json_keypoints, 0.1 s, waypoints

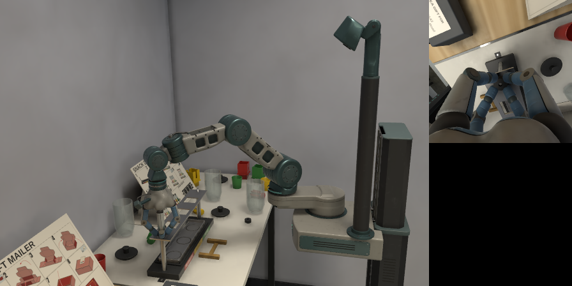R 592 339 175, 0 0 -100, 45 -89 0, 22, tips 0 -20 156, 20 0 157, 0 21 157, -21 0 156. Base. Camera 28 1516 851, 28 -92 -28, -96 -28 -4
{"arm": {"points": [591.9, 339.1, 295.3, 582.5, 357.8, 175.3, 601.3, 320.3, 175.3], "thumb": [0.0, -20.4, 156.3], "index": [20.2, 0.0, 156.9], "middle": [0.0, 20.6, 156.6], "ring": [-20.9, 0.0, 156.3]}, "base": [0.0, 0.0, 0.000]}

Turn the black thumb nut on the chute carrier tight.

{"arm": {"points": [591.9, 339.4, 296.9, 588.6, 352.7, 176.9, 595.1, 325.9, 176.9], "thumb": [0.0, 4.9, 140.9], "index": [-19.8, -1.0, 127.0], "middle": [1.0, -18.3, 127.7], "ring": [17.0, -1.0, 128.4]}, "base": [0.2, 0.0, -0.001]}
